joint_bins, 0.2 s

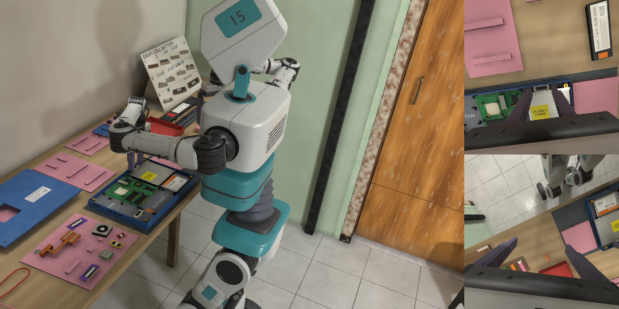R joints 96 88 -86 133 -83 97 -102, 304 -355 175, 0 0 -100, 55 83 0, 128. L joints 80 -1 -92 67 -99 84 68, 485 -53 42, 1 -1 -100, -1 -100 1, 50. Torso joints 366. Base. Camera -409 1313 1094, 29 -81 -51, -91 -40 12

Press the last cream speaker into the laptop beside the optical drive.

128 128 128 128 128 128 128 255 128 128 128 128 128 128 128 28 128 128 128 128
